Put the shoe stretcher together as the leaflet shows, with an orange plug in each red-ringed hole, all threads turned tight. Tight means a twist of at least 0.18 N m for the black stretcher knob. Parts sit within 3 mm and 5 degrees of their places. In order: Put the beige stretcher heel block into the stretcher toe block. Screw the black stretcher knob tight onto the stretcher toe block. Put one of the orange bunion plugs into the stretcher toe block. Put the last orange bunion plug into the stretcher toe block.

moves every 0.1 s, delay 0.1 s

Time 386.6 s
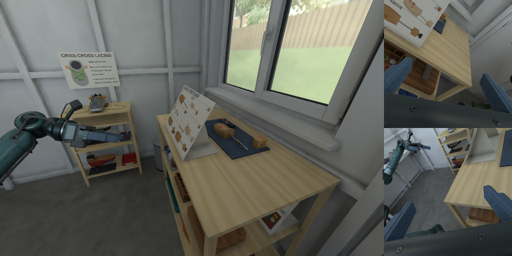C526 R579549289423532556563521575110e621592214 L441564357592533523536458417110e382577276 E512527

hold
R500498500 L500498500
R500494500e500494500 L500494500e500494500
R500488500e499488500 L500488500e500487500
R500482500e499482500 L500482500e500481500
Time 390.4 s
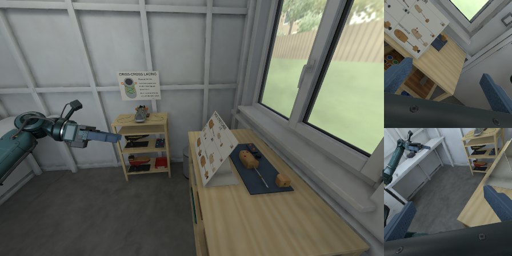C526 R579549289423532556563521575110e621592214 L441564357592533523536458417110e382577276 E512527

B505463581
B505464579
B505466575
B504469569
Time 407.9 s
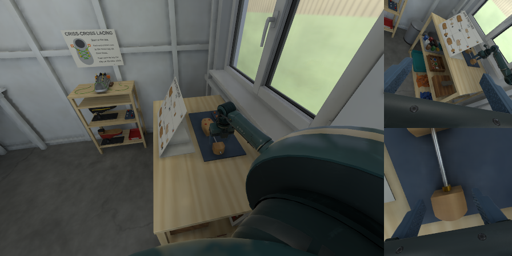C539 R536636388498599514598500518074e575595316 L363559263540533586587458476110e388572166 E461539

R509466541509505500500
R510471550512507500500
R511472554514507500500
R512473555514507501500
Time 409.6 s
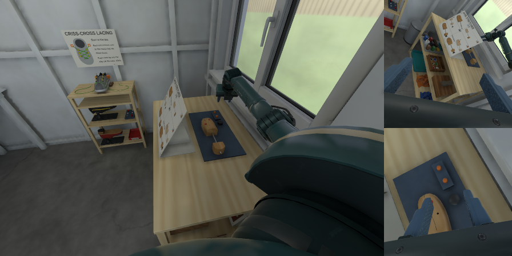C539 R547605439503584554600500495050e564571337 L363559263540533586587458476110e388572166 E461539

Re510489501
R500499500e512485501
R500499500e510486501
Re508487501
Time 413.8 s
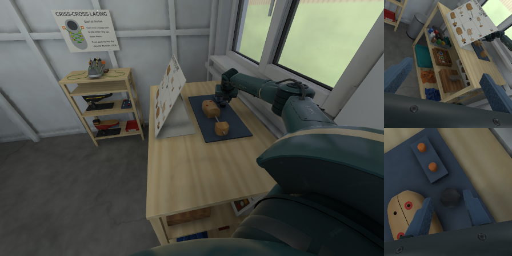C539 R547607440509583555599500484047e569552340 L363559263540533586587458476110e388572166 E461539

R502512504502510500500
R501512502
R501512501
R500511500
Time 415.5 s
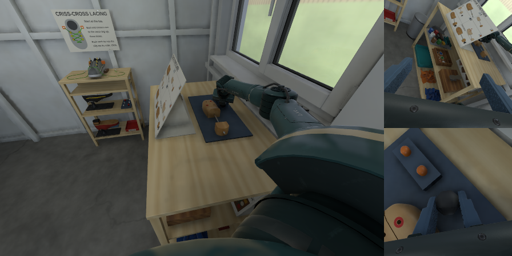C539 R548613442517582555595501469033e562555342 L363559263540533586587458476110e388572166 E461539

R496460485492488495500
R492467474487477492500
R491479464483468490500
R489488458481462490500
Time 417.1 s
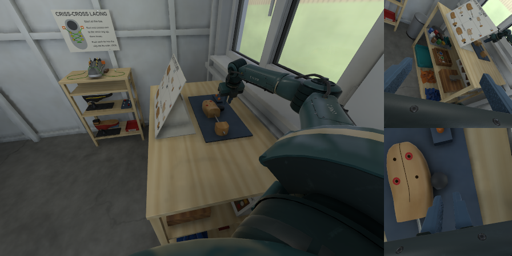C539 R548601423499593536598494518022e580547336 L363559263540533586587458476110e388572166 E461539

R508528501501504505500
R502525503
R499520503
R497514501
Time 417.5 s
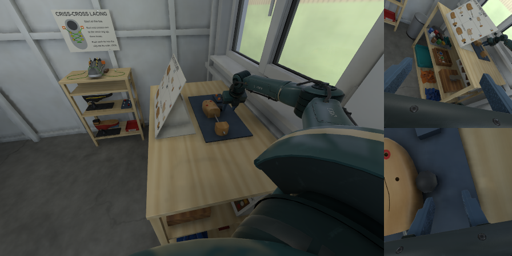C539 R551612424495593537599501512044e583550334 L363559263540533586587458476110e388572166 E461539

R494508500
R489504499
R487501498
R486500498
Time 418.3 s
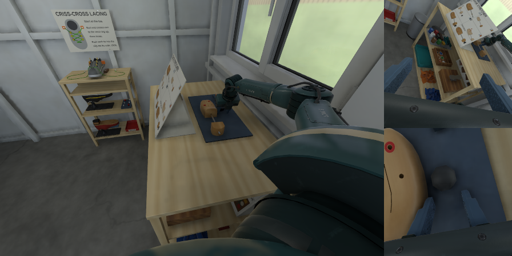C539 R543615423495593537599500512044e579552336 L363559263540533586587458476110e388572166 E461539

R502500514
R499500516
R498500517
R499500514
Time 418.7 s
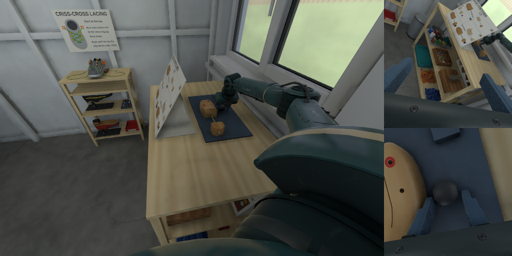C539 R543615429495593537599500512044e573553338 L363559263540533586587458476110e388572166 E461539

hold
R500500502
hold
hold
R500500500500500500460
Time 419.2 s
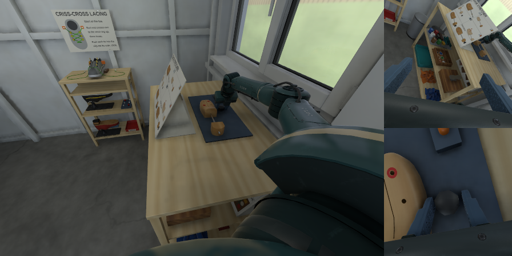C539 R543615432495593537599500512044e568554340 L363559263540533586587458476110e388572166 E461539

R500500500500500500460
R500500500500500500460
R500500500500500500467
hold
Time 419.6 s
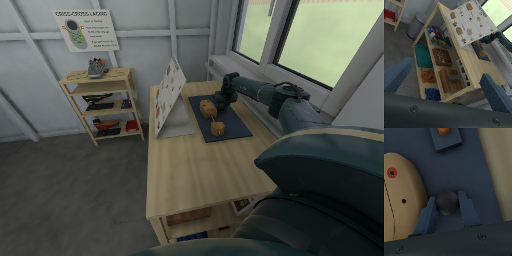C539 R543615432495593537599500512032e568554340 L363559263540533586587458476110e388572166 E461539

hold
R500493500
R500478500
R499464497499497499500
R498459489497490497500
R496465478493480495500
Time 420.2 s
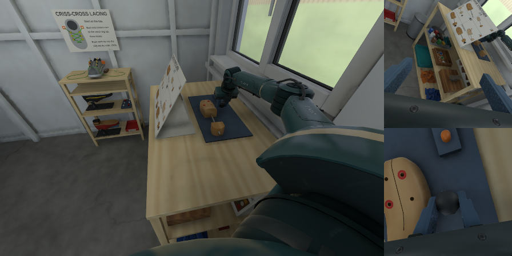C539 R543607431495593537599500514032e570551340 L363559263540533586587458476110e388572166 E461539

R492476465490468493500
R490486457488460493500
R490491453488457495500
R490492453488456498500
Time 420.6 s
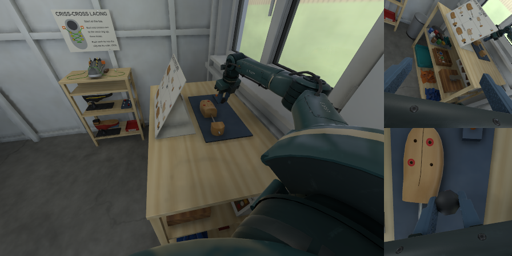C539 R540596419491597523585496553032e576546338 L363559263540533586587458476110e388572166 E461539

R489491453489455500500
R489491452490455502500
R488492452491455504500
R486492449491455507500
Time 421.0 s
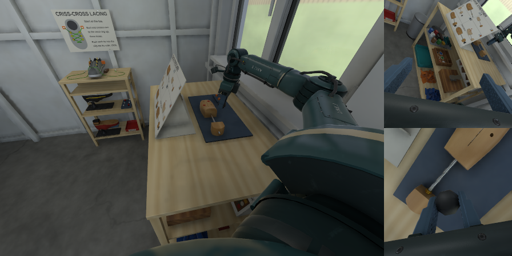C539 R535592397484599497530507595032e584545334 L363559263540533586587458476110e388572166 E461539

R482494445491456509500
R478496442493459510500e513498492
R473499442495463510500e511497493
R469503444497470510500
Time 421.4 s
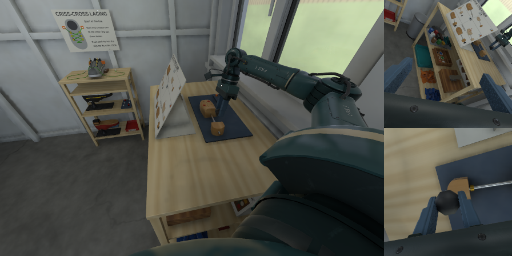C539 R529590377481596478476517596032e587545331 L363559263540533586587458476110e388572166 E461539

R466508447498478508500
R464511449500484506500
R462512451501488505500
R461513451502489505500
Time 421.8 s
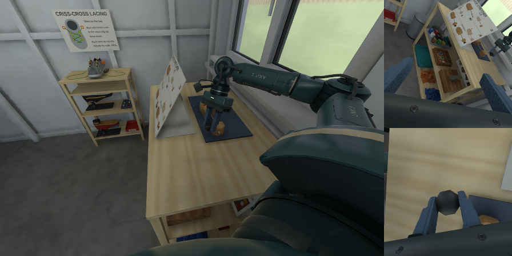C539 R516592355480593470443514581032e589545330 L363559263540533586587458476110e388572166 E461539

R461513452502490504500
R462513452502490504500
R462513452501490504500
R462513452501490504500e473506515
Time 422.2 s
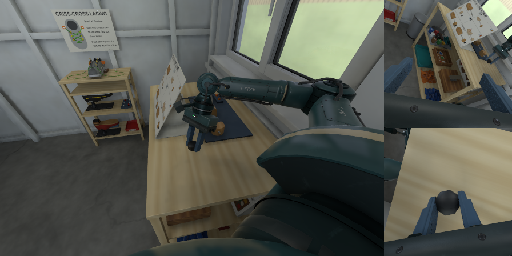C539 R500597335479593470431508572032e585547333 L363559263540533586587458476110e388572166 E461539

R462513453502490504500e466507516
R466515458503491504500
R473522466502493503500
R482528477501495502500
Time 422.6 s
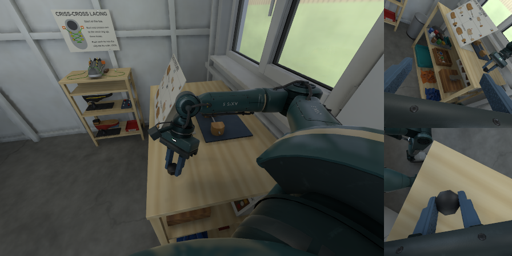C539 R485603316479593470421502561032e572551339 L363559263540533586587458476110e388572166 E461539

R492531489
R498528497
R500520500
R500512501
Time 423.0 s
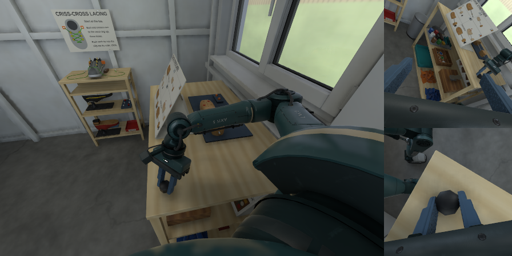C539 R480616310478593470418500557032e566558340 L363559263540533586587458476110e388572166 E461539

hold
hold
hold
R501502501500500499520 L515500509495499499500
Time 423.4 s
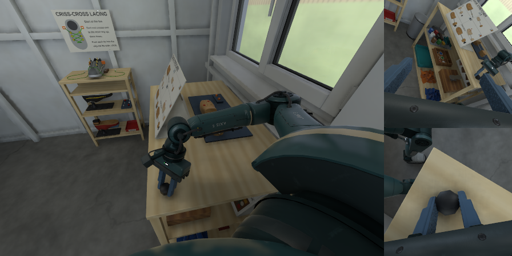C539 R480617310478593469418500557032e566558340 L363559263540533586587458476110e388572166 E461539

R501500501 L531499518489497498460
R501485501 L545497525483496498460
R501467501 L551497528481495497460
R504458508 L554497530480494497460
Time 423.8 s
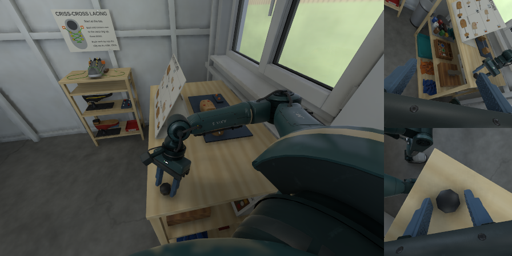C539 R480613310479593469418500557052e566558340 L376558270537546580587452487092e387568166 E461539

R510461518501501500540 L556497531480493497468
R520474534502501500540 L556497531480492498500
R528488548504500499535 L556499530480492499500
R532496556504500499500 L555502528481491499500
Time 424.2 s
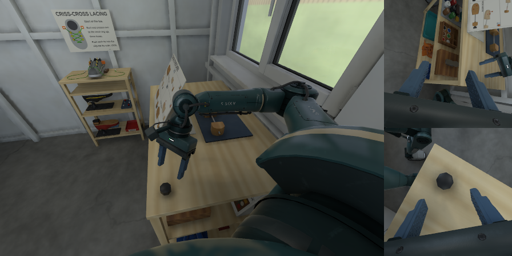C539 R486600320478593472419499558075e572551340 L399558283532566568585449511056e380564180 E461539

R533497558504501499500 L556507527481490499500
R533498558504501499500 L556513524481489500500
R533498558504500499500e515493492 L556518523481489500500
R534499558504500499500e510493494 L554524520482489501500e517495566
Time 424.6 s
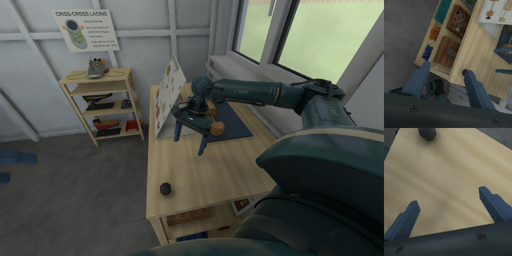C539 R499599344479595477419497559096e582548335 L422561294523583551582455536055e378560209 E461539

R534498558505501499500 L553529517483490501500e523500561
R533498557505501498500 L552533515485490502500
R532497558506499498500 L551536514485489502500e528496549
R530497560509493498500 L550537513485489503500e530492546
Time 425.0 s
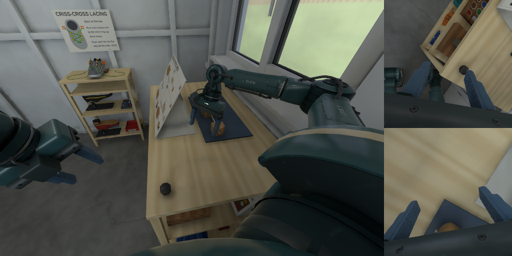C539 R515598371481597483419494558096e585546333 L447576302514594531574470560055e390558239 E461539

R527496562515485498500 L549536513486489503500e536495545
R521495559520475496500 L550536513486489504500e539493543
R514494555523468494500 L550537513486489504500e545494541
R509494550524465491500 L547537512487489504500e547500535
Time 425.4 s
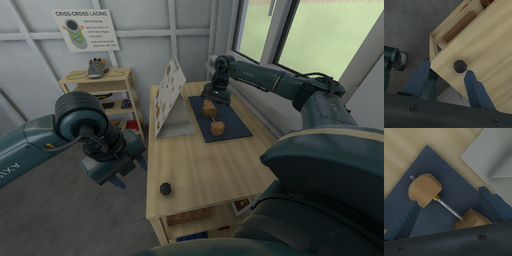C539 R524596393486599499407487534096e581546335 L465589307506599514566486574055e402556253 E461539

R507498545523466489500 L542538511489490504500
R504509534518473489500 L528536507493494503500
R502519523512482492500 L514531503497497501500
R499516511506491496500 L504519501
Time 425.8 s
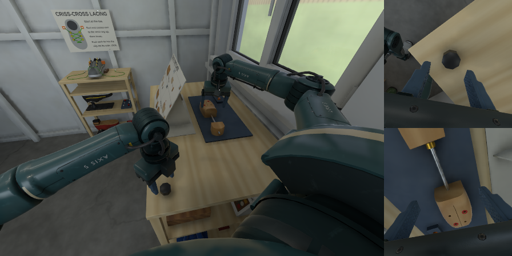C539 R527598409495597522401497490096e577546337 L480605310500600500557500582055e420558265 E461539

hold
hold
hold
R499510504 L499507503500501500500
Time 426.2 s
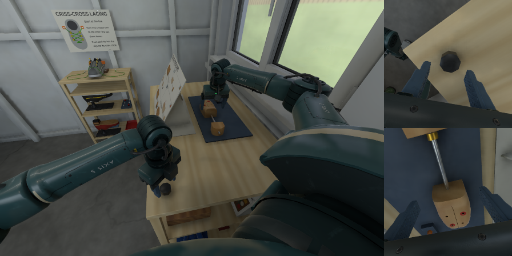C539 R527601411496597525401500485096e576547338 L481608311500600500557500582055e421560265 E461539

R499521509501500500494 L498513505500501500494
R498527509 L498516505
R498525507 L498514502
R499522506 L499513501
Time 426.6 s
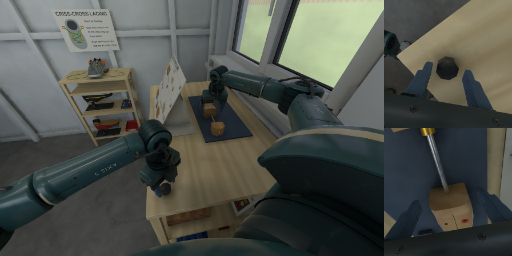C539 R526609414496596526401500485090e574549339 L480613312500600500558500582049e422562265 E461539

R499520506 L499511500
R499513504 L500507500
R500505501
hold
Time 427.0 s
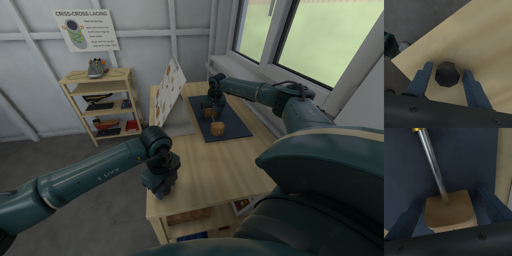C539 R526616416496596526401500485090e571552340 L480617312500600500558500582049e422564264 E461539

hold
hold
R500500500500500500460 L500500499500500500460
R500500500500500500460 L500500499500500500460
R500500500500500500460 L500500499500500500460
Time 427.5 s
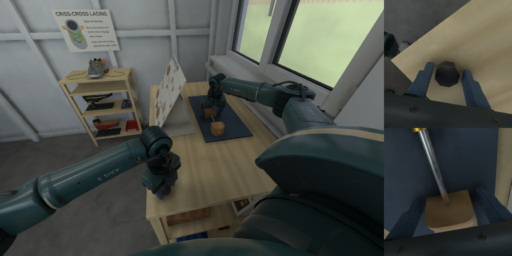C539 R526616416496596526401500485082e571552340 L480617312500600500558500582042e422564264 E461539

R500500500500500500460 L500500500500500500463
R500500500500500500460
R500500500500500500490
R500498500499500500490 L500497500
R500489498499500500490 L500484500
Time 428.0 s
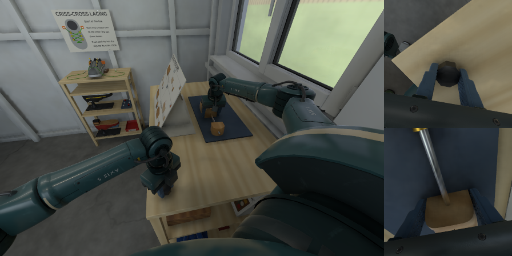C539 R526616416496596526401500485069e571552340 L480617312500600500558500582032e422564264 E461539

R500479495498500500500 L500468501500499499500
R502468486496500499500 L499457502502495495500
R503464477493501499500 L498455505505490491500
R502467471491507500500 L496464508508483484500
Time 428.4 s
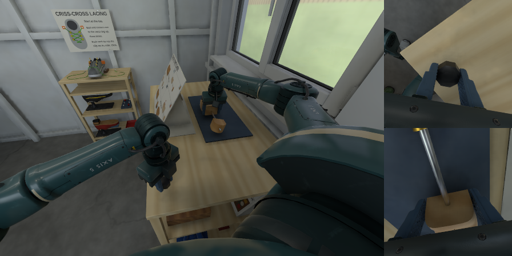C539 R527609413497597522401500485069e572550339 L480606312503600502555497583032e420559265 E461539

R500474467491514501500 L495472511509478479500
R499483469493519501500 L494479512508476475500
R498490473496521501500 L494481512507477473500
R497495476497522501500 L494482512505477472500
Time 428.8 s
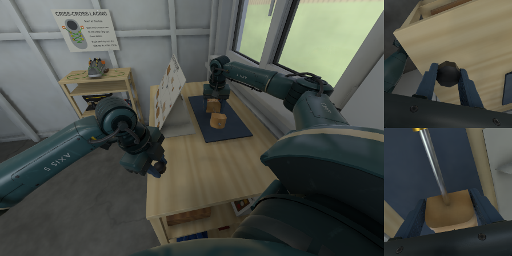C539 R527598400499599511400499502069e577547337 L478593317527595517526476593032e410562258 E461539

R497497477498522501500 L494481512503479472500
R496497476498522501500 L494479512501480470500
R496497475498521501500 L494479512500481469500e496532477
R496496474498521500500 L493479512499483468500
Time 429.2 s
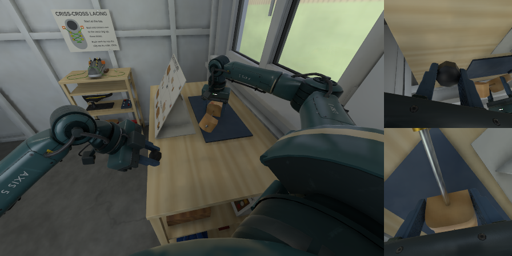C539 R526597391501600508406499533069e581546335 L475585322555576534484469594032e403573248 E461539

R496495473498522500500e509495495 L494480511498485468500
R496494469499522500500 L497484510496486467500
R495492464499521500500 L503490509495489467500
R494491457499521500500 L507495508495491469500
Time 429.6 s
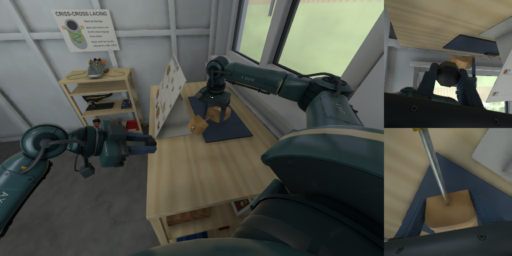C539 R524596377503600504423500564069e585545333 L473577327576543548450491586032e406589238 E461539

R494489455500519500500 L508497506496493474500
R495489458500516500500 L505499503498496484500
R495491465500513500500
R497494479500508500500
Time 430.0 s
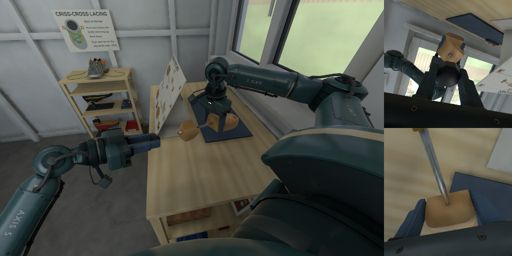C539 R522592360504600503442500582069e589544330 L475576329582520553444512582032e412597234 E461539

hold
hold
hold
hold
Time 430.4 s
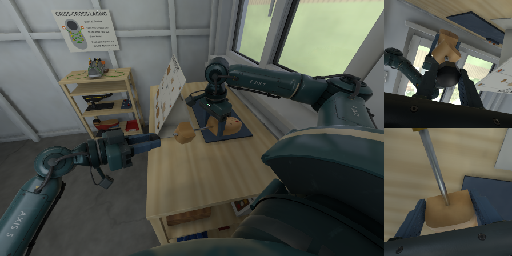C539 R521591356504600503446500584069e590544330 L475576329582521553444512582032e412596234 E461539

L510500505
R500499500 L520500511499501501500
L521501512
L515502509499500501500
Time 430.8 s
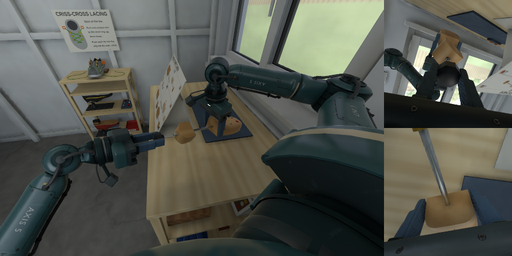C539 R521591356504600503446500584069e590544330 L480576332583522552445512582032e415595239 E461539

L509502507
L508501505
L507501504
L506501504
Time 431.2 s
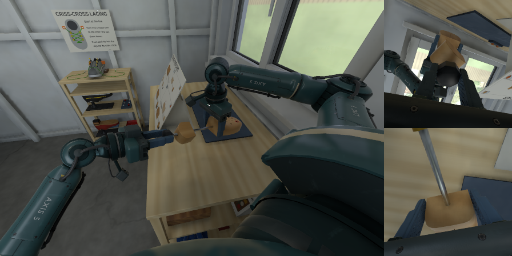C539 R521591356504600503446500584069e590544330 L484577334582522552444512582032e417595241 E461539

L505502504
L505502503
L504501502
hold
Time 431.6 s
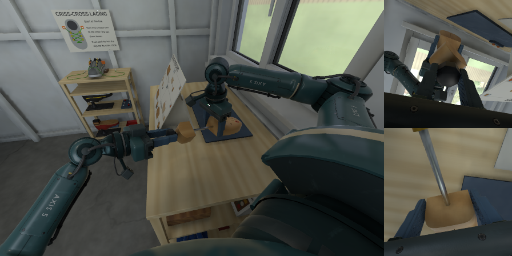C539 R521591356504600503446500584069e590544330 L486577336582522552444512582032e418595242 E461539

hold
L501500500520505513500
L502500500540511525500
L501500501550514531500
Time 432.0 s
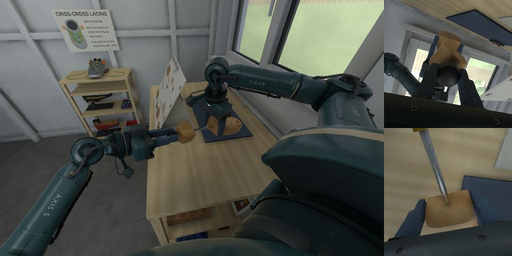C539 R521591356505600503446500584069e590544330 L487577336582523553446501584032e418594242 E461539

L501500501551514532500
L501500500551514532500
L501500500551513532500
L501500500551514532500e501501500
